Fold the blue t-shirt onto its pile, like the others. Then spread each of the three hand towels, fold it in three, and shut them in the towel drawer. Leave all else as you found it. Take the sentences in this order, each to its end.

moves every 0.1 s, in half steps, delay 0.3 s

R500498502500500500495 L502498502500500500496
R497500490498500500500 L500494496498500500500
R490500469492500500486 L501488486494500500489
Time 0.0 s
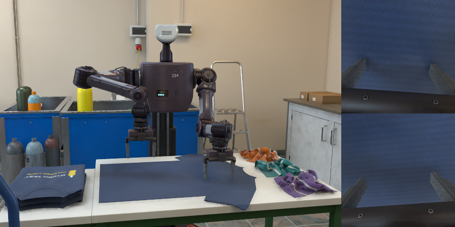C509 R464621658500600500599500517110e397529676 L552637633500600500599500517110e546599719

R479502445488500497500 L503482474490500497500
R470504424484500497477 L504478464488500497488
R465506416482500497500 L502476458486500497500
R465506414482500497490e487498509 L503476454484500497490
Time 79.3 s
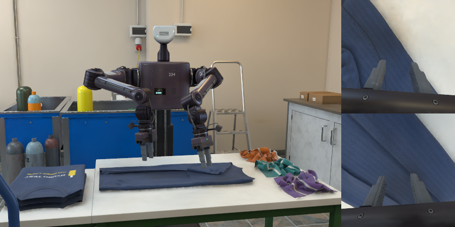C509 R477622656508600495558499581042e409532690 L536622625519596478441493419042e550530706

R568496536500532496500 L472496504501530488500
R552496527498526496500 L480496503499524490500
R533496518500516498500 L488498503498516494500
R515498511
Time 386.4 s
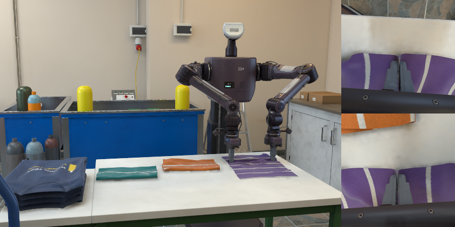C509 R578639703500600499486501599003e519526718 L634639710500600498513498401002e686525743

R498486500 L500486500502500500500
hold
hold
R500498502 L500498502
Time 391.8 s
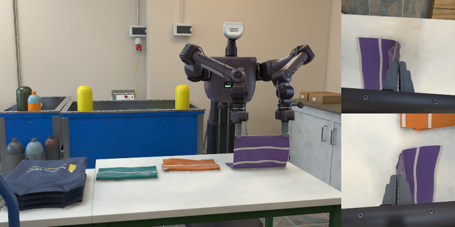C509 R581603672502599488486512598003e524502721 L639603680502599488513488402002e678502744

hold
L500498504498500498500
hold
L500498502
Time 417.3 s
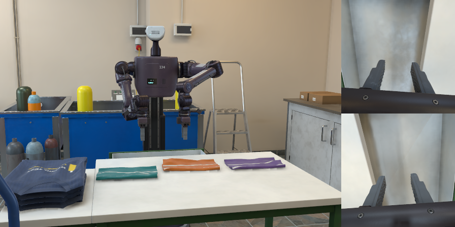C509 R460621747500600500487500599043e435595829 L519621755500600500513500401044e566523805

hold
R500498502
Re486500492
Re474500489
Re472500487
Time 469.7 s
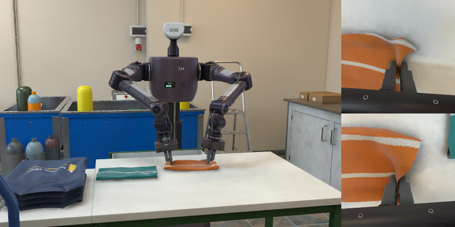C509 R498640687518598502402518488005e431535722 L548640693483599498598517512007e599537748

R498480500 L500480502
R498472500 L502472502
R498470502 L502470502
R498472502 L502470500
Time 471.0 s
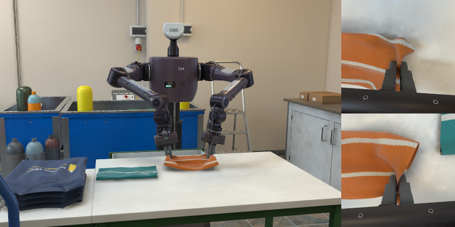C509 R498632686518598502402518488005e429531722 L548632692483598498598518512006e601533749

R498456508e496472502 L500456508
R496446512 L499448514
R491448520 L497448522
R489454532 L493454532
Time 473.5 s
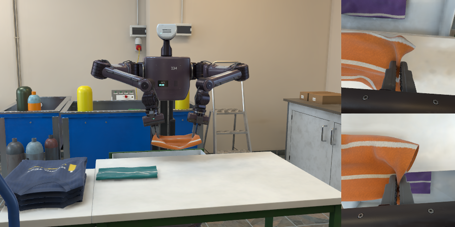C509 R477614728518598502402518487005e398522756 L528614736482598497598518513006e595526785

B454482502
B463486502
B473490501
B484494500
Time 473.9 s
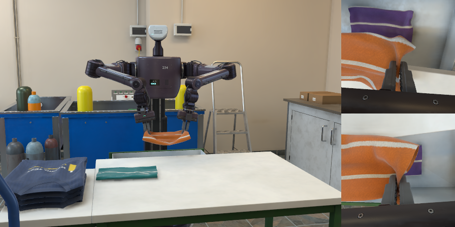C509 R465614751518598502402518487005e387522776 L516614759483598497597518513006e583526807

hold
hold
hold
hold
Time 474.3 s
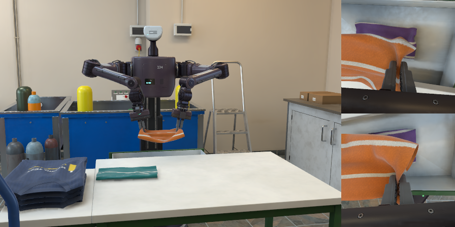C509 R460614760518598502403518487005e383522783 L510614769483598497597518514006e578526814

hold
hold
hold
hold
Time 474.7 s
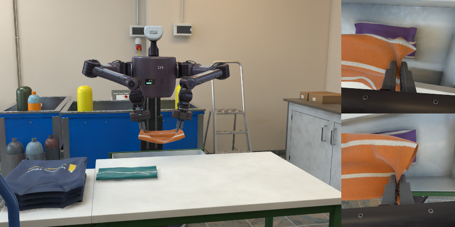C509 R460614759517598503402518487005e382522783 L511614768482598498597518514006e579526814

hold
R498500500
R500504504500500500500 L500504504500500500500
R500516506 L500516506
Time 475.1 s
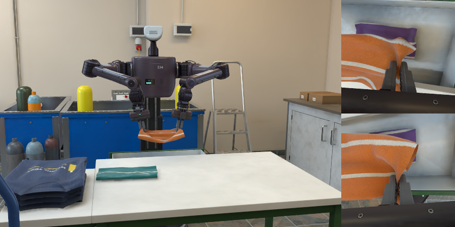C509 R460614760518598502403518487005e382522783 L511614768482598497597518514006e578526814

R500534508 L502534508
R499550510 L502550508
R499560510 L503562510
R499564510 L502564508
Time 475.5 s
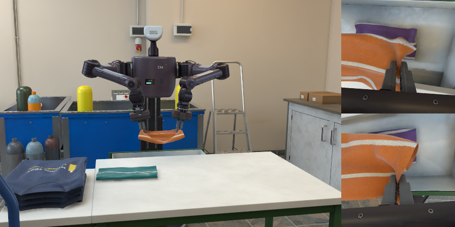C509 R460617760518598502403518487005e383524783 L511617769482598497597518514006e578528814

R500564508 L502564508
R498564506 L502564506e488526493
R498564504 L502564504e484528491
R498564502 L502564502e482532491
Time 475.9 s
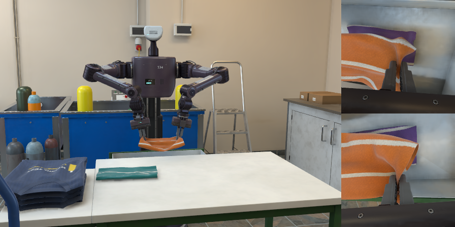C509 R460630762518598503403518487005e385531782 L511630770482598498597518514006e577535814

R498564502 L502566502e482530491
R498564502 L502564502
R498564500 L502564502
R498564502e526532497 L500564502
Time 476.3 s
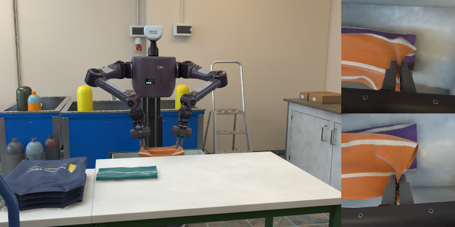C509 R460644762518598503403518487005e388538782 L511644770482598498597518514006e574541812

R498564502e530532498 L502564502
R500564500 L502564502
R498558502 L502558502
R498542502 L502542502
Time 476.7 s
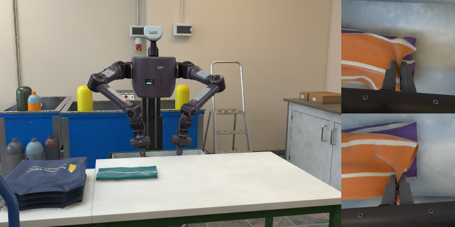C509 R460658762518598503403518487005e393545781 L511658771482598498597518514006e570548811

R498526502 L502526502
R498516502 L500516502
R498514502 L500516502
R498518500 L502518502
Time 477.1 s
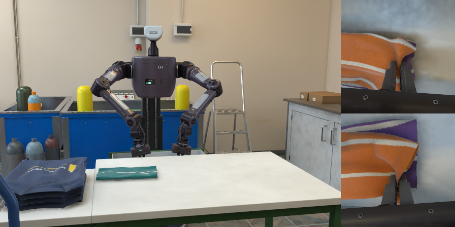C509 R461669762518598503403518487005e396551782 L511669770482598498597518514006e567554811

R498520502 L502518502
R498514502 L502514502
R498508500 L500508502
hold
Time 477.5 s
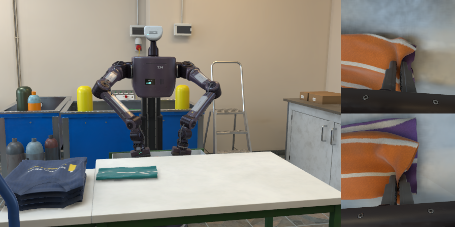C509 R460673762518598503403518487005e398553782 L511673770482598498597518514006e565556811

L502500502
hold
hold
hold
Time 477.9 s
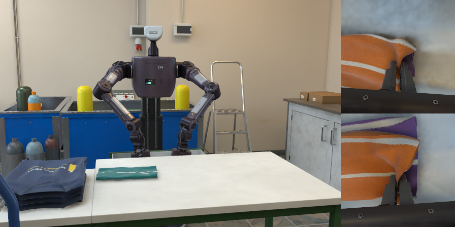C509 R460674762518598503403518487005e398554783 L511674771482598498597518514006e565557811

R498498502500500502503 L502498502500500498500
R496498502498498504510 L506498502500498496508
R494498500498498506500 L508498502500498492500
R492498500500498508519 L510498503501498490517
R488498499499498510500 L514498503503498490500
R494496500497496510514 L508496502502498492518
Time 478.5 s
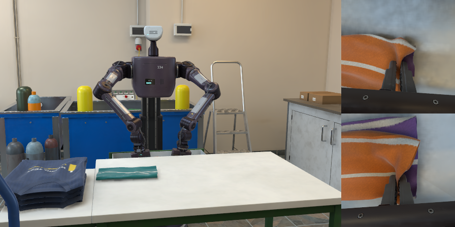C509 R460674762516599502402516486005e399554782 L511674771484599498598516515006e564557811

R492496500497498510500 L508496504500498492500e489494489
R492496500498500508509 L508496504500500492509
R490498501500500508500 L510498505500500492500
R488498501500500508509 L510498503500500492509
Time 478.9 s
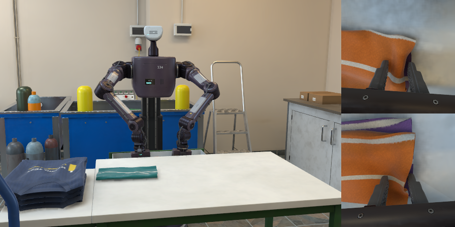C509 R458674762509600501402509484033e402553781 L514674771491600499598509516032e563556810

R486496499498500508500 L510498503502500492500
R488496499498500506503 L510496503502500492503
R492498502500500504500 L506496502
R494498502500500504500 L504498502500500496500
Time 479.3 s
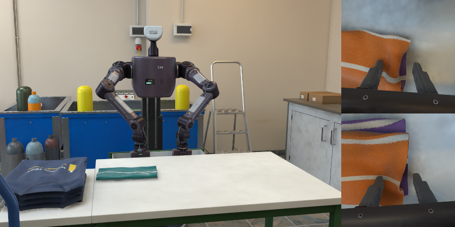C509 R456674761503600500401503484051e403552781 L516674771497600500599503516050e561555809

hold
hold
hold
hold
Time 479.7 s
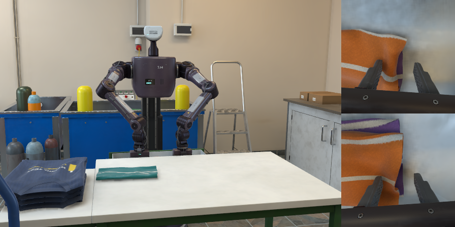C509 R454674761500600500401500484054e404552781 L517674771500600500599500516053e560555808

R496498500 L504498504
R490500499 L510498505
R486500499 L514500503
R484500499500500500497 L516500505500500500497
R482500499 L518500507
R482500499 L518500505
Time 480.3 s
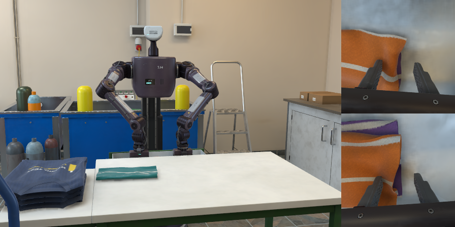C509 R453674761500600500401500484054e402552781 L519674772500600500599500516054e562555809

R482500499 L518500505
R482500499 L516500505
R486500499 L512500503
R492500500 L508500502
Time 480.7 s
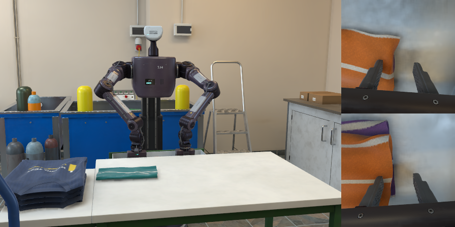C509 R449674760500600500401500484051e400552781 L522674772500600500599500516051e564555810

hold
R498498502
hold
hold
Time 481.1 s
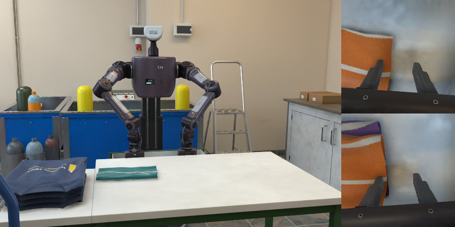C509 R447674760500600500401500484051e399551782 L525674773500600500599500516051e565555811

R500480502 L500480502
R500458502 L500458502e514474499
R502436502 L500434500e520458497
R504422502500500500497e480450493 L498422502500500500497
R504416502 L496416502
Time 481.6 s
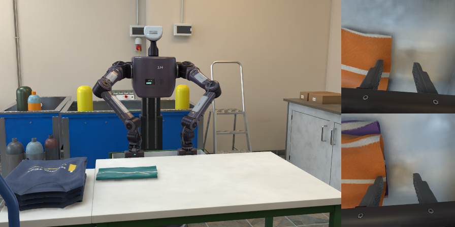C509 R447671760500600500401500484051e396549781 L525671773500600500599500516051e567552811

R504416504 L494418502
R506418504 L494418500
R508418502 L492418500
R512420499 L486418493e502458494
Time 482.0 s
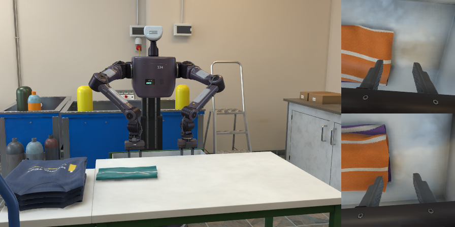C509 R448655760500600500401500484051e391538780 L524655773500600500599500516051e573542811

R518420491 L483420487e493458488
R525426483 L481426475e489466487
R532432472 L482432463e477470479
R532448454e537474488 L491448447
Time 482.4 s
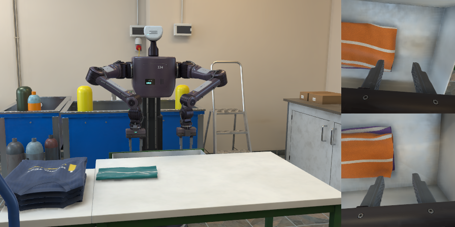C509 R450637760500600500401500484048e389529780 L522637771500600500599500516048e574533811

R529464439 L501464434
R528476429 L506476426
R524486425 L510486422
R520490423 L510490422
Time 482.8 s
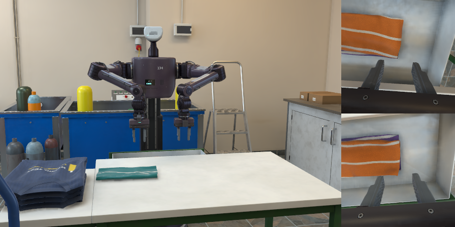C509 R456624751500600500401500484048e396523778 L519624761500600500599500516048e569528807

R516494425 L510494426
R509496444 L507496446e449500475
R504496466 L504498468e461496484
R503496486 L501496486e476502491
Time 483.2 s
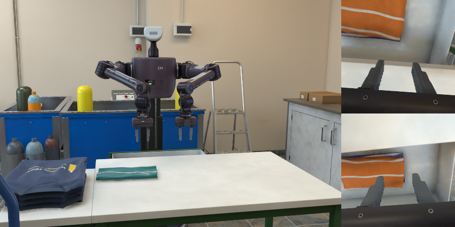C509 R461621734500600501401500484048e408524776 L521621744500600501599500516048e559528801

Le488506493
hold
hold
hold
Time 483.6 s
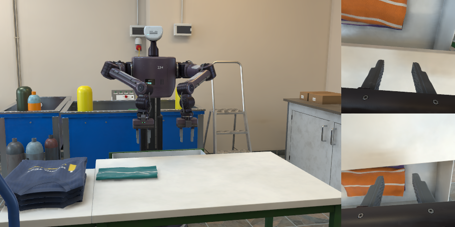C509 R462621727500600501401500484048e412524775 L521620737500600500599500516048e554527799

B503497500
B509493500
B516488499
B522483499
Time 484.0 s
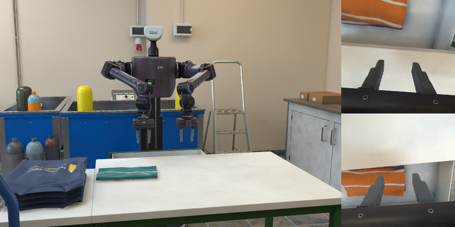C509 R462620727500600500401500484048e412524775 L521620737500600500599500516048e554527799

L496502498 B528478499
B532474498
B536471498
B539468498
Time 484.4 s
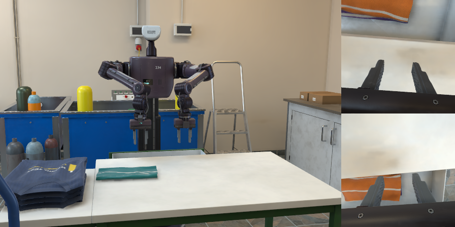C509 R457621717500600500401500484048e407524765 L516621726500600500599500516048e548527788

B542467498
B543466498
B544465498
B543466498
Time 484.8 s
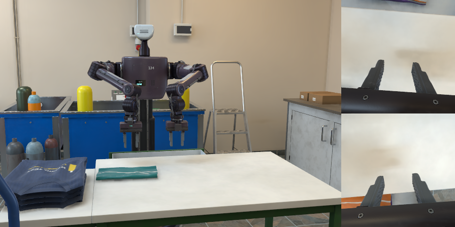C509 R445620698500600500401500485048e395524746 L504621707500600500599500515048e537527769

R498498504 B542467498
B539469498
B535472499
B531476499
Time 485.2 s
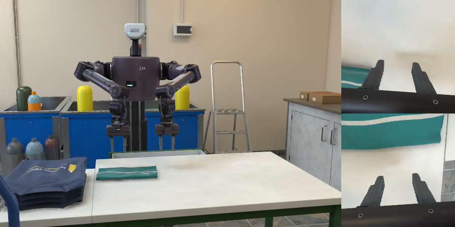C509 R432621676500600500401500485048e382524726 L491621685500600500599500515048e525527747

B526479499
B521483499
B515488499
L502498506 B509493499
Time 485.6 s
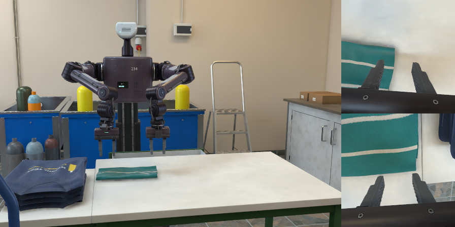C509 R422621661500600500401500486048e373524710 L481621670500600500599500514048e516527731

hold
hold
hold
hold
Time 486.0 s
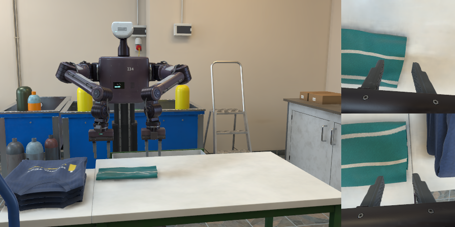C509 R419621656500600500401500486048e369524705 L478621664500600500599500514048e513527726

hold
hold
hold
hold
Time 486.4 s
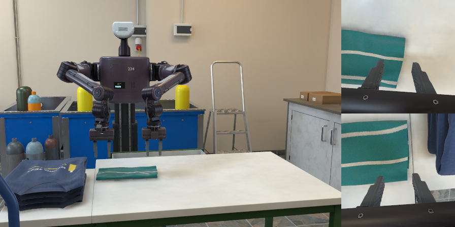C509 R419620656500600500401500486048e370524706 L479621665500600500599500514048e513527726

hold
hold
L498514498500500502500
L498532490500502504500
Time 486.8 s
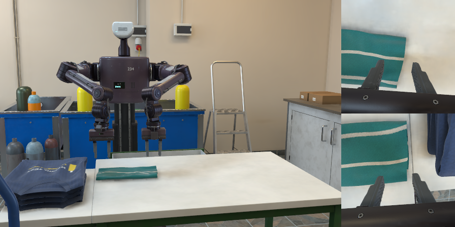C509 R419621656500600500401500486048e370524706 L479621665500600500599500514048e513527726

L498550486500504506500
L497556482498504506500
L496544486498502504500
L498526492498502504500
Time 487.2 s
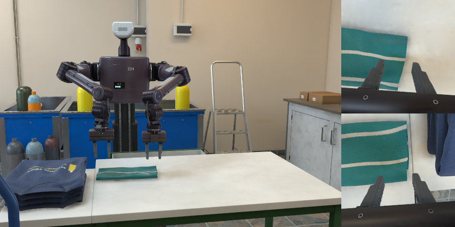C509 R419621656500600500401500486048e370524706 L478627662497600500599503513048e510531726

L500516498
L500512504
L500512504
L500516504
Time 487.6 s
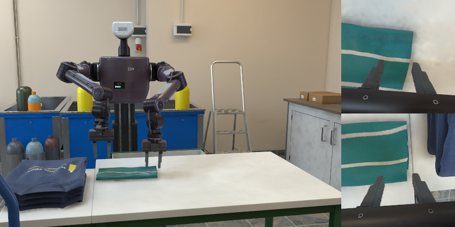C509 R419621656500600500401500486048e370524706 L478635660495600500599505511048e506536725

L500518504
L500516504
L500512504
L500506504500500500496
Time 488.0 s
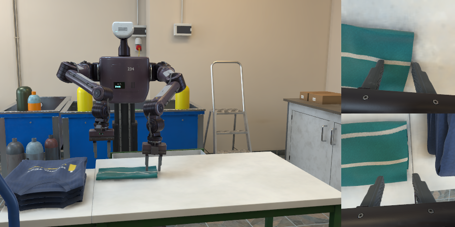C509 R419621656500600500401500486048e370524706 L478639660494600499599506511048e505539725

L500504504
L498504504500500500492
hold
L494502504500500502487
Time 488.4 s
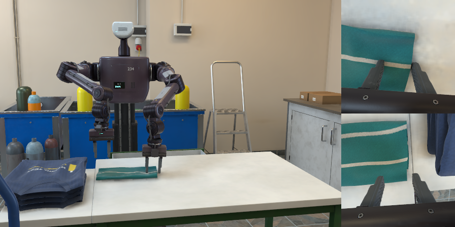C509 R419620656500600500401500486048e370524706 L478640660495600499599505511048e504540725

hold
L496502506500500502495
L496502506
L496502504500500502496
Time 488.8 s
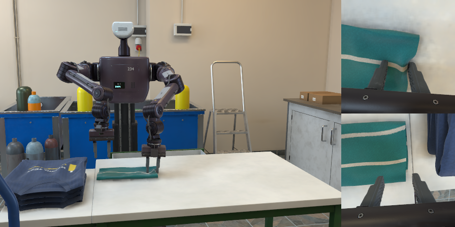C509 R419621656500600500401500486048e370524706 L477640659494600499599506511035e504540725

L494502504
L496502504500500502495
L494502506
L496504506498500502496
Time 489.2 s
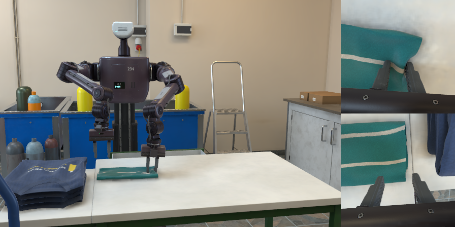C509 R419621656500600500401500486048e370524706 L476640659492600499599508511026e503540725

L496504504
L498502504500500504495
L494502504500500504500
L494504504500500504496
